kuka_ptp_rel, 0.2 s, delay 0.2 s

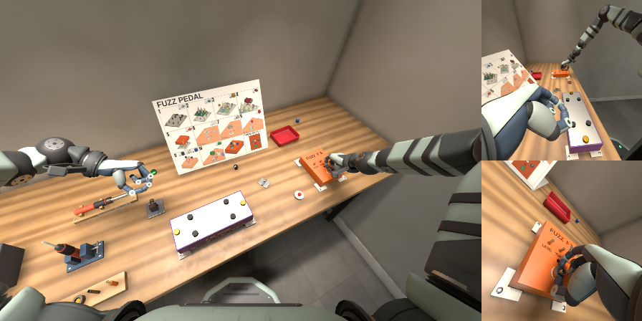R joints 125 34 -1 97 -5 7 -39, 551 -355 46, 0 -1 -100, 100 9 0, 8, tips 10 26 91, 19 54 93, 5 38 60, -8 35 54. L joints 153 41 -21 110 -45 -58 -32, 356 242 232, -56 -51 -66, -66 75 -1, 0, tips 14 -34 90, 16 -42 92, 5 -37 56, -8 -35 50. Torso joints 739. Base. Head 0 52. Camera 129 0 646, 62 0 -78, 0 -100 0

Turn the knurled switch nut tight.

R: PTP_REL {A1 0.04, A2 0.00, A3 -0.01, A4 0.05, A5 0.01, A6 0.03, A7 0.00}
R: GRIP(9.4)
R: SET_thumb({thumb_x 0.0, thumb_y -6.5, thumb_z 1.0})
R: SET_index({index_x -1.9, index_y 7.4, index_z 1.3})
